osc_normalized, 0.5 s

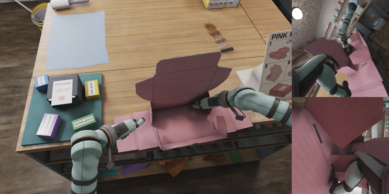R 626 -92 863, 52 0 -85, -3 100 -2, 30, tips 13 10 91, 13 69 91, 5 37 63. L 504 205 959, 34 -26 -90, -41 82 -39, 30, tips 13 -10 91, 13 -69 91, 5 -36 62. Base. Camera 223 208 1606, 53 -8 -84, -13 -99 1

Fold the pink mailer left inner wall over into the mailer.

[0.000, 0.000, 0.000, 0.000, 0.000, 0.000, 0.17, 0.000, 0.000, 0.000, 0.000, 0.000, 0.000, 0.000, 0.000, 0.000, -0.249, 0.168, -0.166, -0.288, -0.134, 0.386, 0.26, 0.000, 0.000, 0.000, 0.000, 0.000, 0.000, 0.000, 0.000, 0.000, 0.000, 0.000, 0.000]
